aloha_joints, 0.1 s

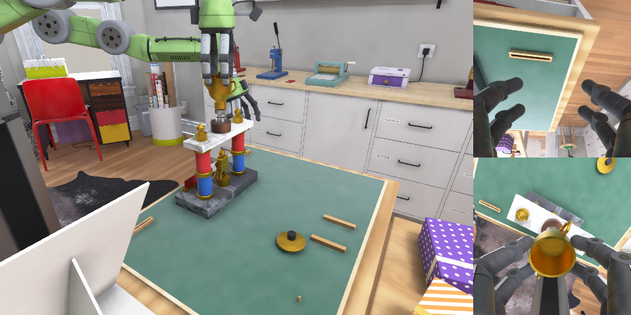R joints -10 21 81 9 56 -143 162, 592 -110 313, 0 0 -100, -11 -99 0, 42, tips 19 -29 146, 18 29 147, -18 29 146, -18 -29 147. L joints 1 6 61 23 36 -79 -99, 669 151 113, 38 -20 -90, 48 88 0, 68, tips 18 42 146, 18 -42 146, -18 -42 147, -18 42 146. Torso joints 833. Base. Camera 621 -734 424, 1 90 -45, 100 -2 -1
[0.010, 0.102, 1.056, 0.403, 0.620, -1.382, -1.734, 0.54, 0.018, 0.042, 0.146, 0.018, -0.042, 0.146, -0.018, -0.042, 0.147, -0.018, 0.042, 0.146, -0.168, 0.364, 1.405, 0.157, 0.985, -2.494, 2.832, 0.33, 0.019, -0.029, 0.146, 0.018, 0.029, 0.147, -0.018, 0.029, 0.146, -0.018, -0.029, 0.147, 0.833, 0.000, 0.000, 0.000]

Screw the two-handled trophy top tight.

[0.010, 0.103, 1.055, 0.403, 0.620, -1.382, -1.735, 0.54, 0.018, 0.042, 0.146, 0.018, -0.042, 0.146, -0.018, -0.042, 0.147, -0.018, 0.042, 0.147, -0.167, 0.366, 1.403, 0.158, 0.985, -2.494, 2.830, 0.37, 0.019, -0.032, 0.146, 0.018, 0.031, 0.147, -0.018, 0.031, 0.147, -0.018, -0.031, 0.147, 0.833, 0.000, 0.000, 0.000]
